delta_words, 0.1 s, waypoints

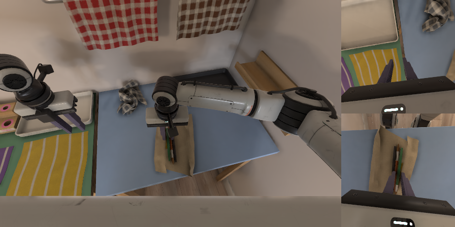R -10 542 259, 0 100 0, -100 0 -5, 20. L -338 472 258, -1 100 4, 98 0 22, 34. Base. Head 0 56. Camera 574, 0 83 56, 100 0 0

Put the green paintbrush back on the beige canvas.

R down 4 tipaway 0 L right 1 tipaway 0 B500500500 E499499
